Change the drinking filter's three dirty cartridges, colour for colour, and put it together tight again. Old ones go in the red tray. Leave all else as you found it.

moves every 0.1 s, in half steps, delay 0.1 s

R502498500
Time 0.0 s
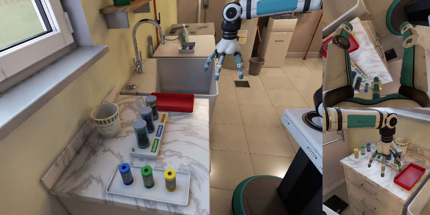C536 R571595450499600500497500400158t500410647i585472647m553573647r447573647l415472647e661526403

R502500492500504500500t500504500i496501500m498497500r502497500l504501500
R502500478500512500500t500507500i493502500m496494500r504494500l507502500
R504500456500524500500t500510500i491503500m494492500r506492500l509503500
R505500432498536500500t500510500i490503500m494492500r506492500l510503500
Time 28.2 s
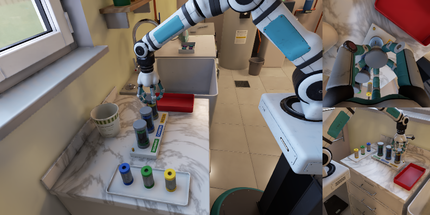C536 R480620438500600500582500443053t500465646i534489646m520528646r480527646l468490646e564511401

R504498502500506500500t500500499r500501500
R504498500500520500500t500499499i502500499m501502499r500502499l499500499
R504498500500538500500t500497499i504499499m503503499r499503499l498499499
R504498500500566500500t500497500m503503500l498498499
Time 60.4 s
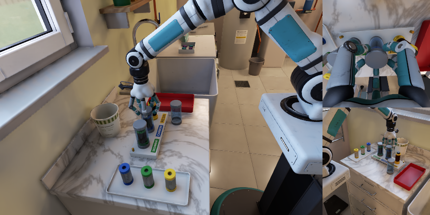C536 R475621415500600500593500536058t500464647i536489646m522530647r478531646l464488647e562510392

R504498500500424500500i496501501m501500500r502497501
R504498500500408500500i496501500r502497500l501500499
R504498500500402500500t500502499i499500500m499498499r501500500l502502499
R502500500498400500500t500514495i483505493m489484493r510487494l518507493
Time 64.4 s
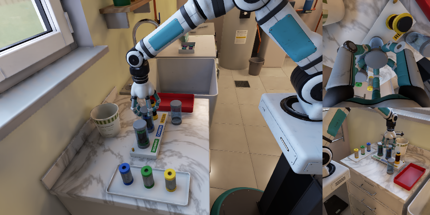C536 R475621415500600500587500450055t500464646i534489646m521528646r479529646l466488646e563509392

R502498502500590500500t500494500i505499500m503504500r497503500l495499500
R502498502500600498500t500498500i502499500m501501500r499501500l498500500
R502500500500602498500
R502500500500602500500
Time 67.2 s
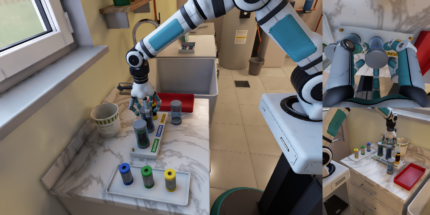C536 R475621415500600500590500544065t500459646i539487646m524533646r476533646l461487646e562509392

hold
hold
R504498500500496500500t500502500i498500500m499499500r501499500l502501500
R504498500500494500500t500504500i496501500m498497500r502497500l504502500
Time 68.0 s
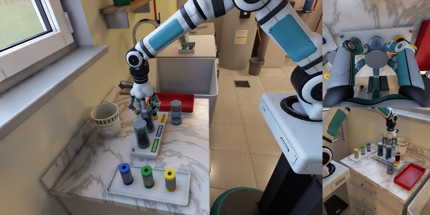C536 R475621415500600500592500539057t500464646i535488646m522530646r478530646l465489646e562509392

R502498500500424500500t500499500i501500500m498497500r502497500l504501500
R504498500500406500500t500501500i499500500m500499500r501500500l501501500
R504498500498400500500t500512495i483505493m491486493r510487494l516506493
R502498502498400502500t500525489i467511483m481472483r519474483l532511482
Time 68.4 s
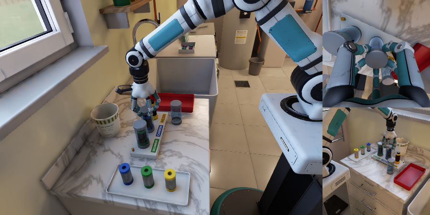C536 R476620415500600500561500580055t500464647i535489647m521529647r479528646l468489647e562509392

R502498502500400502500t500533481i457514470m474463470r526465471l542515470
R502496500500400500500i458513471m475464471r525466472l541514471
R502496500500400500500t500531482m476464472r525467473
R502496500500400500500i459513472
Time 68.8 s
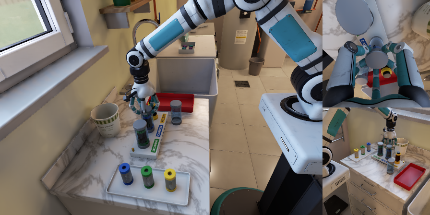C536 R476621415500600500489500599050t500468645i532490646m519528645r480526645l470490646e562509392

R502496500500398500500
R502496500500398500500
R502496500500400500500
R502496500498400500500
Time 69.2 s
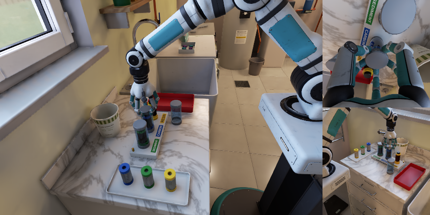C536 R476621415500600500423500563050t500468645i532490645m519529645r480526645l470490646e562509392

R502496500498398500500
R502496498500398500500
R502496498500400500500
R504496498500400500500
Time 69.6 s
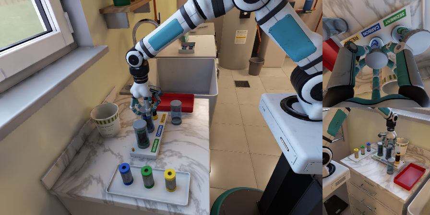C536 R475621415500600500400500491050t500468645i532490645m518529645r480526645l470490646e562509392

R504496498500400500500
R504496498500400500500
R504496498498400500500t500530483m477463472r527467473l540515472
R504496498498398500500
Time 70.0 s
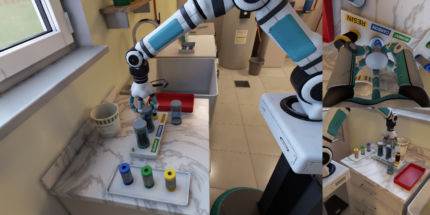C536 R475620415500600500441500419050t500468645i532490645m518529645r480526645l470489646e563509392

R504496498500398500500
R506496498500400500500
R506496500500400500500
R506496500500400500500
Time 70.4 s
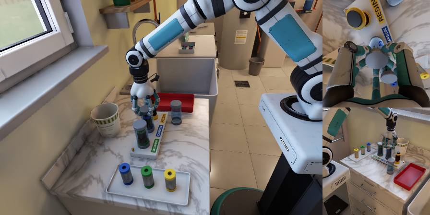C536 R475620415500600500505500400050t500468645i532490645m519528645r481526645l470490646e563509392

R506496500500400500500
R506496500500398500500
R506496500500400500500
R506496500500430500500
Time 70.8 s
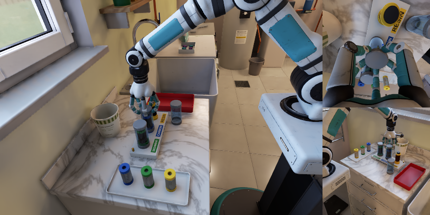C536 R475620415500600500573500432050t500468645i532490646m519528645r481526645l470490646e563509392

R504496502500470500500
hold
hold
R504496502500504500500t500521490i471510484m484473484r519477485l528510484
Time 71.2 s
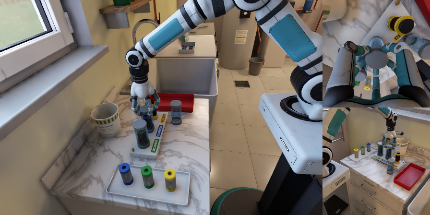C536 R475620415500600500591500458050t500468645i532490646m519528645r481526645l470490646e563509392

R506496502500506500500t500505499i492503498m496493498r505494498l507503498
Rt500499500i500501500m499500500r499500500l500500501
R504498502500504500500i500501500m500501500l499500500
Rt500500499i500501499r500500499l500500499
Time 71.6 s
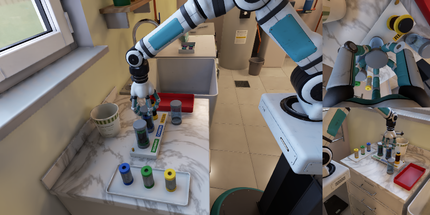C536 R475620415500600500590500457053t500466646i534489646m520529646r480527646l469489647e563509392

R504498502500506500500t500500499i500500499m500500499r500500499l500500499
R504498502500520500500t500498499i503500499m501503499r499502499l498499499
R504498502500540500500t500497500i504500500m502504500r498503500l497499500
R504498502500566500500t500497500m502503500l497499499
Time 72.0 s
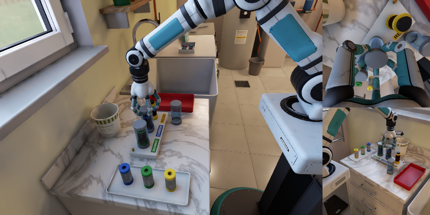C536 R475620415500600500587500450056t500464646i535488646m521530646r479528645l466489646e563509392

R502498500500590500500i501500500m501501500l499499500
R502498500500600500500t500501500
R502500500500602500500t500500501m501500501r499501501l498499501
R502498502500602500500t500499501i501499501r499502501
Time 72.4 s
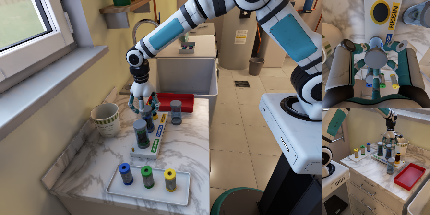C536 R476620415500600500541500409062t500461646i538488646m522533646r477531645l464488646e563509392

R502498500500602500500t500498501m501500501l497500501
R502498500498602500500t500498500m501500500l498500500
R502498500498602500500
R502498502500602500500
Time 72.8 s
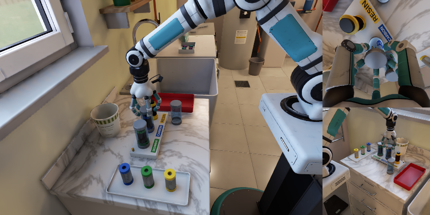C536 R475620415500600500465500406064t500460647i539488647m523533647r477532646l462488647e563509392

R502498502500602500500r499501500
R502498500500602500500
R502498500500602500500
R502498500500602500500
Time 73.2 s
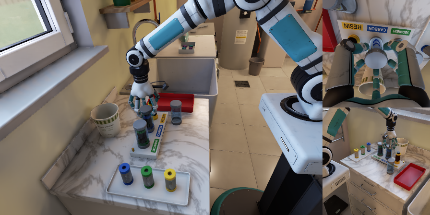C536 R475620415500600500409500458065t500459646i539487647m524533646r476533646l461487646e563509392

R504498502500602500500
R504498502500602500500
R502498502498602500500
R502498500498602500500
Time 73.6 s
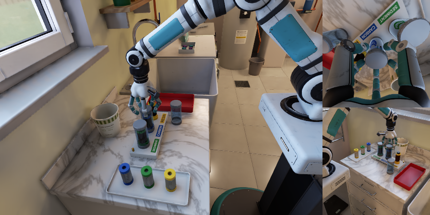C536 R476620415500600500406500534066t500459646i539487647m524533646r476533646l461487646e563509392

R502498500500602500500
R502498500500602500500
R502498502500602500500
R502498502500602500500
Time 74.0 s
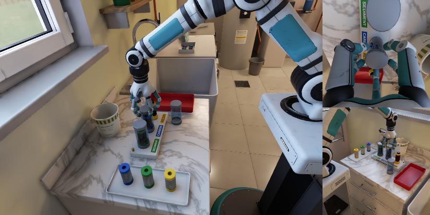C536 R475620415500600500457500590066t500459646i539487647m524533646r476533646l461487646e563509392

R502498502500602500500
R504498500500602500500
R504498500500602500500
R502498500500602500500
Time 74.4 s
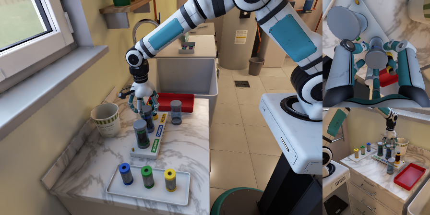C536 R475620415500600500534500594066t500459646i539487647m524533646r476533646l461487646e563509392

R502498502500602500500
R502498502500600500500
R502498500500570500500
R502498500500530500500
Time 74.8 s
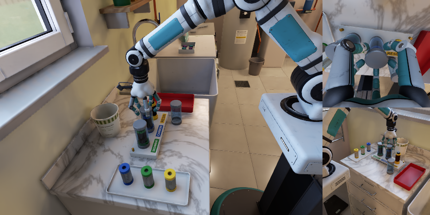C536 R475620415500600500590500544066t500459646i539487647m524533646r476533646l461487646e563509392

hold
hold
R504498500500496500500t500502500i497501500m499498500r501498500l502501500
R504498500500494500500t500504500i495502500m497496500r503496500l505501500
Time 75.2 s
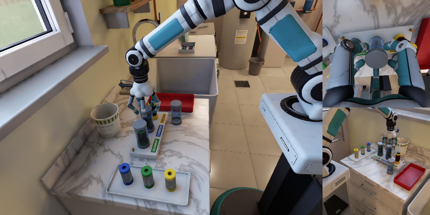C536 R475620415500600500595500532066t500459646i539487647m524533646r476533646l461487646e563509392

R502498502500494500500t500504500
R502498502500490500500t500504500i495502500m497496500r503496500l505501500
R502498500500470500500t500504500i495501500m497496500r503496500l504502500
R502498500500448502500t500504500i499500500l504502500
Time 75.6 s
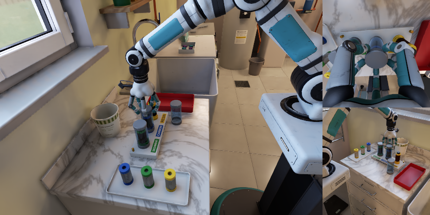C536 R475620415500600500593500537057t500463646i535489647m521529646r478529646l466489646e562509392

R502498500500424502500t500501500i498500499m500499500r501500500l501501500
R504498500500408500500t500512495i481505491m489484492r511485492l518506492
R502498500500400500500t500524488i465511480m480471481r521472481l533511481
R502498500500398500500t500532481i456514469m474463469r526464470l542514470
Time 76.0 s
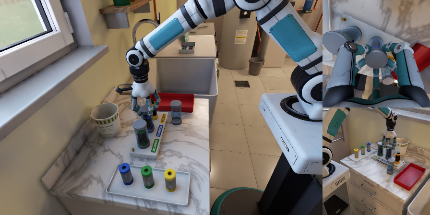C536 R476620415500600500561500579053t500465646i533490647m520528647r480528646l468489647e563509392

R502496500500400500500t500531482i457513470m474464470r526465471
R502496500500400500500t500530483i458513472m475464472l540515472
R504496500500400500500i458512472
R504496500498400500500
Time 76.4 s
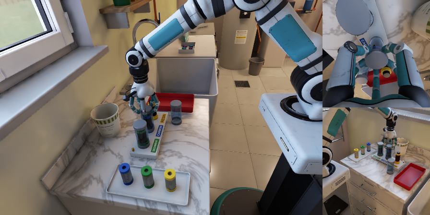C536 R475620415500600500489500599050t500467645i532491646m519528646r480527645l469489646e563509392

R504496500498398500500
R504496500500398500500
R502496500500400500500
R502496500498400500500
